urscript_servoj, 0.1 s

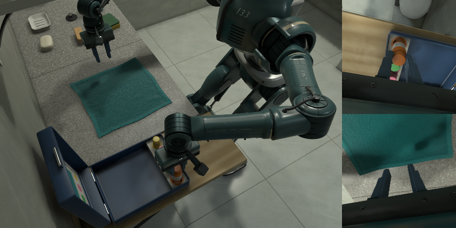R joints 113 19 -124 66 -57 76 -65, 576 -149 104, 0 4 -100, 98 18 0, 36. L joints 118 59 -121 85 -75 85 -62, 493 394 105, 0 -1 -100, 99 11 0, 25. Torso joints 327. Base. Camera 632 701 837, -22 -54 -81, -93 38 0
servoj([1.9737, 0.3383, -2.1682, 1.1472, -0.9925, 1.3288, -1.1279]) # right
rq_move(172) # right
servoj([2.0585, 1.0370, -2.1068, 1.4880, -1.3133, 1.4853, -1.0875]) # left
rq_move(197) # left
set_torso([0.327])
set_base([0.000, 0.000, 0.0000])

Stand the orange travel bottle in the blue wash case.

servoj([1.9732, 0.3259, -2.1833, 1.1150, -1.0159, 1.3466, -1.1433]) # right
rq_move(255) # left
set_base([0.000, 0.000, 0.0001])
